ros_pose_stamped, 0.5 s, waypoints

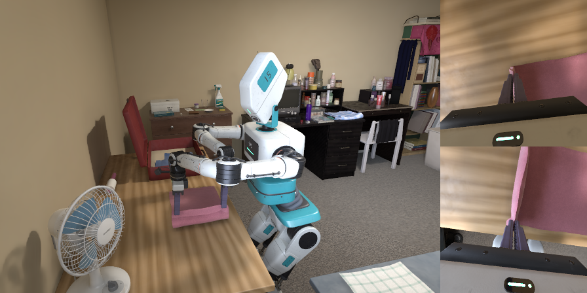R 303 82 90, 5 1 -100, 2 -100 -1, 5. L 521 85 89, 9 0 -100, -2 -100 0, 5. Base. Camera 546 1185 783, -19 -92 -34, -98 21 -2
right_pose: {position: {x: 0.3029, y: 0.0824, z: 0.0905}, orientation: {x: -1.000, y: -0.009, z: -0.027, w: 0.003}}
right_gripper: {position: 0.0051}
left_pose: {position: {x: 0.5207, y: 0.0854, z: 0.0886}, orientation: {x: 0.999, y: -0.011, z: 0.045, w: 0.000}}
left_gripper: {position: 0.0050}
base: {forward: 0.0000, left: 0.0000, turn_left: 0.000}

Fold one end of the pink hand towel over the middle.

right_pose: {position: {x: 0.3034, y: 0.0434, z: 0.0965}, orientation: {x: -1.000, y: -0.009, z: -0.026, w: 0.002}}
right_gripper: {position: 0.0053}
left_pose: {position: {x: 0.5203, y: 0.0457, z: 0.0945}, orientation: {x: 0.997, y: -0.026, z: 0.067, w: 0.001}}
left_gripper: {position: 0.0052}
